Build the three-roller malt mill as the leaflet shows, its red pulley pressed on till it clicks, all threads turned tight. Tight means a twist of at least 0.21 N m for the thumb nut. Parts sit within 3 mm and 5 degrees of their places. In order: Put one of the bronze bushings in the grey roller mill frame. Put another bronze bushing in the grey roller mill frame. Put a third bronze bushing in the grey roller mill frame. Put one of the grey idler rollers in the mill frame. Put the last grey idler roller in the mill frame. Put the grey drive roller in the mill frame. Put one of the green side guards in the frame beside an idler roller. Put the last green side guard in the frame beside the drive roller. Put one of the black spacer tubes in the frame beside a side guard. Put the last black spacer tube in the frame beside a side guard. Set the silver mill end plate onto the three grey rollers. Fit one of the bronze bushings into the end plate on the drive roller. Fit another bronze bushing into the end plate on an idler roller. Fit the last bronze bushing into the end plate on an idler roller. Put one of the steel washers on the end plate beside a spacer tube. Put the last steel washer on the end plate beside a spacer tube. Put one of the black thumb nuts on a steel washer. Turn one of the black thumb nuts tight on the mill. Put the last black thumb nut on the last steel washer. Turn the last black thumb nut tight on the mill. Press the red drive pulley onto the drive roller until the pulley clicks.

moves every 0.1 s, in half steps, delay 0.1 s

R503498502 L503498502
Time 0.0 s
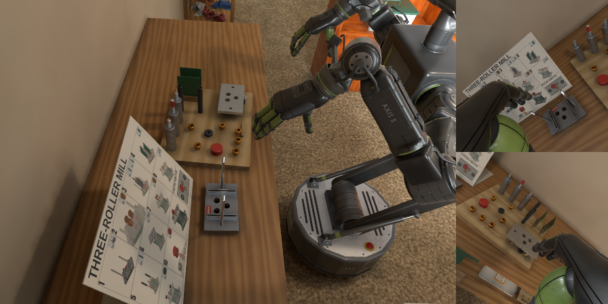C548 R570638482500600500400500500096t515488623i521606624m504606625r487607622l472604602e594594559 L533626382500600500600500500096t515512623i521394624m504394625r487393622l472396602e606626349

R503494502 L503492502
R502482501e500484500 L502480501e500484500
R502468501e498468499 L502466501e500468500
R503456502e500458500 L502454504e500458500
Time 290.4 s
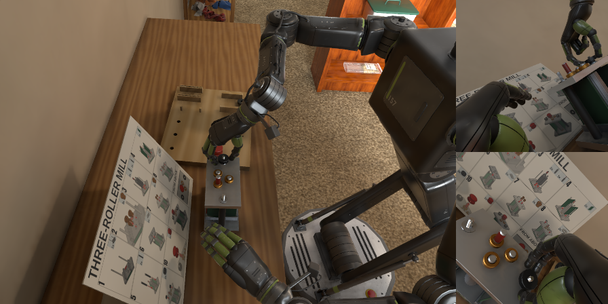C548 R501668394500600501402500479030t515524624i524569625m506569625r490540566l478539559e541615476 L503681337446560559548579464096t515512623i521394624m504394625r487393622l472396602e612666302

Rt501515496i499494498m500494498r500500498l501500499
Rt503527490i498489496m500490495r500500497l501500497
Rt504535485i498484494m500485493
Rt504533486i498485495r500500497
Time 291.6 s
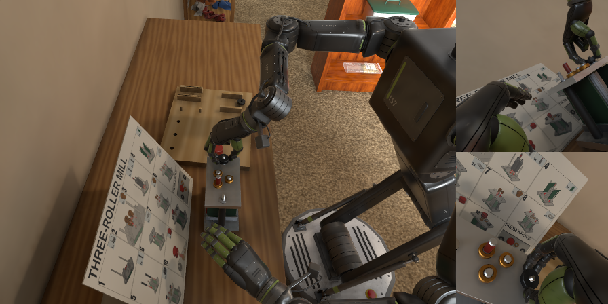C548 R501668394500600500401500514020t508530623i525563625m507567624r490540558l479540553e540616468 L503681337446560559548579464096t515512623i521394624m504394625r487393622l472396602e612665302

R503498510501538498500
R504498508501538498500t515534485i496485494r500501499l500501499
R504498505500538500500
R504498505500538500500t516533485i495483493r499501499e501498463
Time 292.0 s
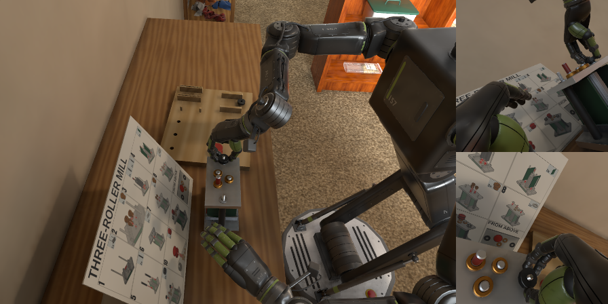C548 R502668395500600500409500540019t508531623i526565625m506564624r490541557l478541552e540617462 L503681337446560559548579463096t515512623i521394624m504394625r487393622l472396602e612665302

R505498506501534498500
R504496505500520500500t517533485i496482493m499487494r500501499
R500496500i497480492m500492496
hold
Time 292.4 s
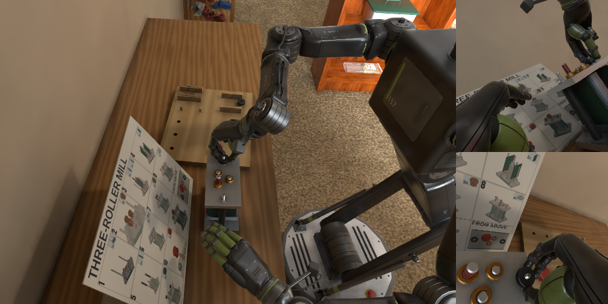C548 R502668396500600500418500557016t510532623i524566625m505559622r490542556l478542551e540617456 L503681338446560559548579463096t515512623i521394624m504394625r487393622l472396602e612666302

R500496500500502500500
Rt512524491i497485495m500495498
Rt503507498i499496499m500498499
Rt499499500i500501500m499501500
Rt499497500i500503500m499503500
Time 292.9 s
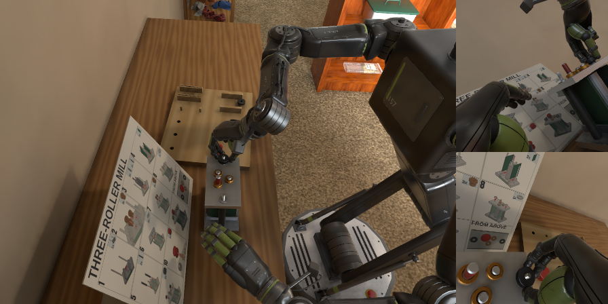C548 R502668396500600500418500557018t510530623i525567625m506561623r490542556l478542551e540617456 L503681337446560559548579463096t515512623i521394624m504394625r487393622l472396602e612666302

Rt501494500i500505500m500505500r500500501
Rt504493500i499507500m501509501r500498503l500499504
Rt505494501i499502500m501508502r500498506l500499503
Rt504497501m501505502r500499504l501498506
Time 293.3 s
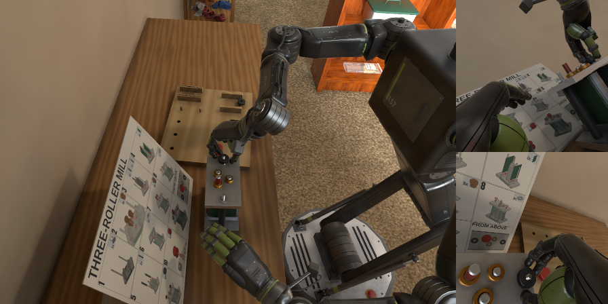C548 R502668395500600500418500558032t512523623i524573625m506568623r490541558l478541553e540617456 L503681337446560559548579463096t515512623i521394624m504394625r487393622l472396602e612666302

Rt502500501r500500503
Rr500500502l500500503
Rr500500502l500500502
Rr500500502
Rr500500502
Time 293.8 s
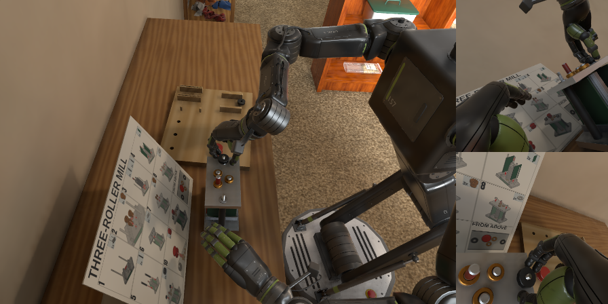C548 R502668395500600500418500557034t515522624i524571625m507571625r490541563l478539559e540617456 L503681337446560559548579463096t515512623i521394624m504394625r487393622l472396602e612666302

R502498501t500501500i500501500r500500503l500500501
R500500497t501506499i500498500m500498500r500500501l501500500
R499500494500490500500t500501500i500501500m499500500r500500501l500500501
R500498497500450500500t501506499i500498500m500497499r500500499l500500499
R499496502500412500500t500497500i500499500m500500501r500500501l500500501
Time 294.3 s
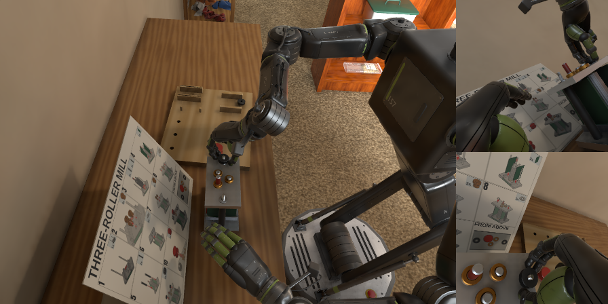C548 R502668394500600500416500555030t515526624i524571625m506570625r490540565l479539559e540617455 L503681337446560559548579463096t515512623i521394624m504394625r487393622l472396602e612666302

R501496506500396500500e502492595
R501496506499402502500t499497501i500495501m500494501
R502496501499442502500t500500501i500497501m500497500
R503498500497480500500t501516497i499494499m500492497r500500498l500500498
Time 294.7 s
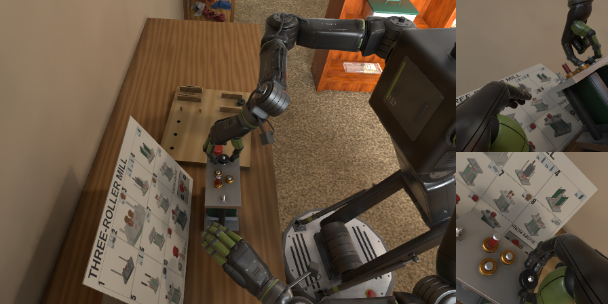C548 R501668395500600501401500488030t515523624i524569625m506569626r490540566l479539560e540615473 L503681338446560559548579463096t515512623i521394624m504394625r487393622l472396602e612666302

Rt500506500i500493500m500497500r499500500l500500499
R502498501499504502500t500499500i500494500m500499500
R502498501500518500500t501512497i499494498m500494498r500500499e498496486
R503498502500530500500t503528490i498489495m499488494r500500497l500500498 Le496502499
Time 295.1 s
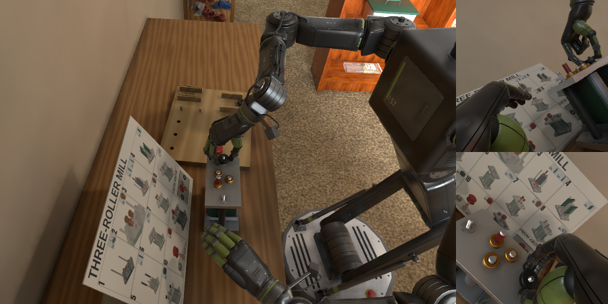C548 R501668394499600500402499481024t515525625i524564626m506565626r490540566l478539559e541616475 L503681337446560559548579463096t515512623i521394624m504394625r487393622l472396602e612666302

R502498504500534500500t505535486i497486494m499484492l501500497e497498475
R504498505500536500500t506530489i498488496m499486494r500500497
R502496507500538500500t508532487i498486495m499483493r500500497l501501498
R502498507500538500500t510535485i497484494m499481491l501501498
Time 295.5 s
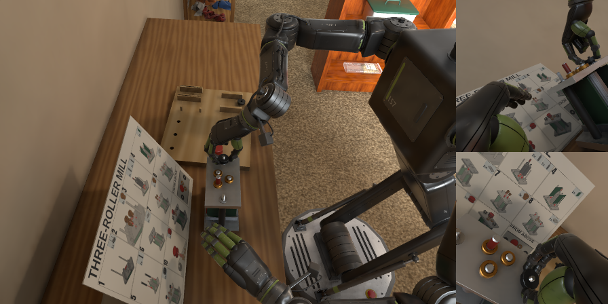C548 R501668394500600500400500505021t511528624i524563625m506566625r490540563l479539557e540615469 L503681337446560559548580464096t515512623i521394624m504394625r487393622l472396602e612666302

R503498510500536500500m499480491r500500497l500500498
R504498511500538500500t510534485m499479490l500500498
R504498511501538498500r500501497l500500498
R507498511501538498500e501500463
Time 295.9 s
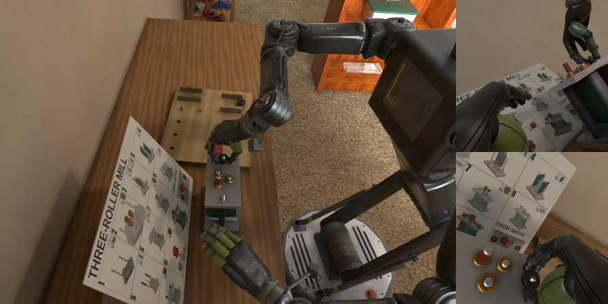C548 R501668394499600499405499531020t510529623i524562625m507567626r490540560l479540554e540617463 L502681337446560559549579464096t515512623i521394624m504394625r487393622l472396602e612666301

R505498509501538498500t512534485r500501498l500501498e501496463
R505498509501534498500
R508498509503522500500t515534485i496483494r500501499
hold
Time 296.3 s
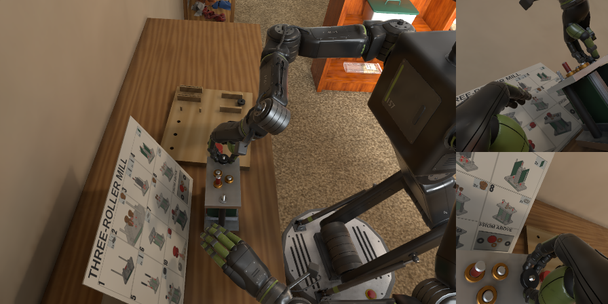C548 R501668394499600500416500554019t509530623i525563625m506566625r490541557l478541552e540617456 L503682337446560559549579464096t515512623i521394624m504394625r487393622l472396602e613667301

hold
Rt516534485i496482493r499501499l500501499
Rt511525491i497487495m499486494r500501499
Rt503507499i499496499m500496499r501500500l501500500
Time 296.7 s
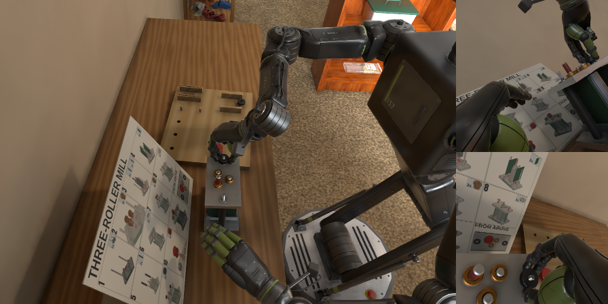C548 R501668394499600500418499557020t510530623i525564625m506566625r490542556l478542551e540616455 L502681337446560559548579463096t515512623i521394624m504394625r487393622l472396602e613667301

Rt499499500i500501500m500501500r500499501l500499501
Rt499497500i500503500m500503500
Rt500494500i499505500m500505500
R502498504498502499500t503493500i499505500m500506500r500499504l501499504
Rt504495501i498504500m500502500
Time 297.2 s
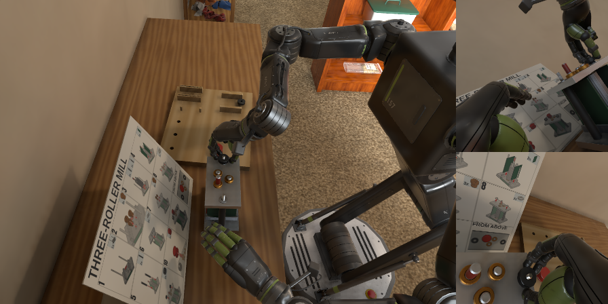C548 R502668395499600501418499557027t510527623i525569625m506569625r490541557l478541552e540617456 L503681338446560559548579463096t515512623i521394624m504394625r487393622l472396602e613667301

Rt504498501i499502500
R502500501i499500500r500500505l501498503
Ri500499500
Rt501500500r500500504l500499503
